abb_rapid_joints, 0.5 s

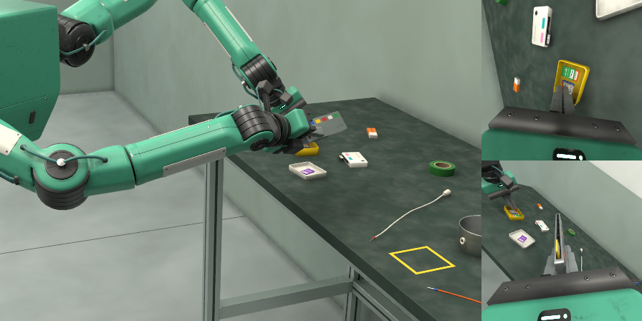R joints 67 -16 -59 51 -93 35 98, 679 373 1008, 19 94 -28, 77 4 64, 13. L joints -6 110 -25 110 -126 43 -1, 494 669 888, 42 40 -81, -58 -57 -59, 1. Torso joints 587. Camera 1418 -1087 1553, -50 79 -35, 84 54 3
T_ROB_R: MoveAbsJ [66.7,-16.2,-59.0,51.2,-92.6,35.3,98.2], vmax, fine, tool0;
T_ROB_R: g_MoveTo 12.9;
T_ROB_L: MoveAbsJ [-6.2,109.8,-25.3,109.5,-125.6,42.6,-1.1], vmax, fine, tool0;
T_ROB_L: g_MoveTo 1.3;
Set_torso [587.0];

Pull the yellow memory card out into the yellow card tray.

T_ROB_R: MoveAbsJ [66.7,-16.1,-59.0,51.3,-92.5,35.3,98.2], vmax, fine, tool0;
T_ROB_R: g_MoveTo 0.5;
T_ROB_L: MoveAbsJ [-5.8,110.9,-25.6,110.1,-124.7,42.3,-1.0], vmax, fine, tool0;
T_ROB_L: g_MoveTo 13.3;
